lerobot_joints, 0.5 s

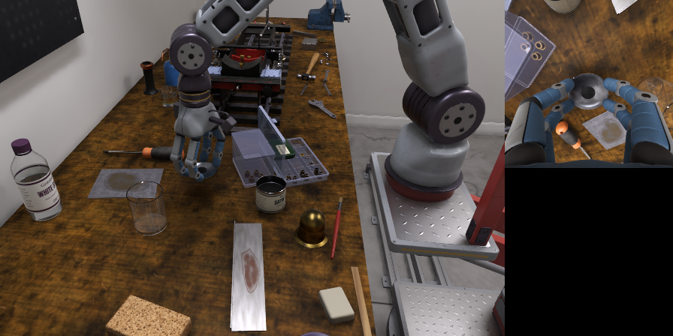R joints -15 25 107 0 48 -51, 791 137 71, 0 1 -100, 40 92 1, 42, tips 19 -29 146, 18 29 146, -18 30 146, -18 -31 147. Torso joints 394. Camera 596 816 550, 10 -82 -57, -99 -12 0
{"j1.pos": -15.1, "j2.pos": 24.7, "j3.pos": 107.0, "j4.pos": 0.4, "j5.pos": 48.2, "j6.pos": -51.5, "grip.pos": 33, "thumb_x.pos": 18.7, "thumb_y.pos": -28.9, "thumb_z.pos": 146.3, "index_x.pos": 18.4, "index_y.pos": 29.1, "index_z.pos": 146.2, "middle_x.pos": -18.4, "middle_y.pos": 29.8, "middle_z.pos": 146.3, "ring_x.pos": -18.4, "ring_y.pos": -31.5, "ring_z.pos": 146.5, "t1.pos": 394.2}

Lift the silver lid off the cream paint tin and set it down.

{"j1.pos": -14.8, "j2.pos": 29.6, "j3.pos": 109.3, "j4.pos": -0.4, "j5.pos": 41.0, "j6.pos": -51.7, "grip.pos": 22, "thumb_x.pos": 18.6, "thumb_y.pos": -22.5, "thumb_z.pos": 144.8, "index_x.pos": 18.4, "index_y.pos": 18.0, "index_z.pos": 143.6, "middle_x.pos": -18.4, "middle_y.pos": 18.6, "middle_z.pos": 143.8, "ring_x.pos": -18.4, "ring_y.pos": -18.5, "ring_z.pos": 143.9, "t1.pos": 394.2}
